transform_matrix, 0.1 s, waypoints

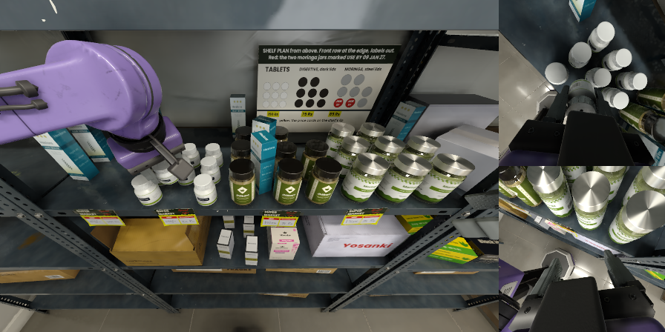R 304 -395 1300, 43 31 -85, 58 -82 0, 82. L 408 181 1312, 39 16 -91, 63 -77 13, 47. Base. Head 0 40. Camera 134 -1 1552, 77 0 -64, 0 -100 0
right matrix: 0.692 0.578 0.433 0.304 0.490 -0.816 0.306 -0.395 0.531 0.000 -0.848 1.300; gripper: 0.082
left matrix: 0.677 0.626 0.387 0.408 0.618 -0.769 0.162 0.181 0.400 0.130 -0.907 1.312; gripper: 0.047
base: 0.000 0.000 0.000
head: 0.000 0.698

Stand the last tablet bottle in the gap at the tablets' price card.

right matrix: 0.692 0.572 0.440 0.305 0.484 -0.820 0.306 -0.394 0.536 0.001 -0.844 1.300
left matrix: 0.746 0.666 0.005 0.402 0.666 -0.746 0.000 0.174 0.003 0.003 -1.000 1.256; gripper: 0.043
head: 0.000 0.693
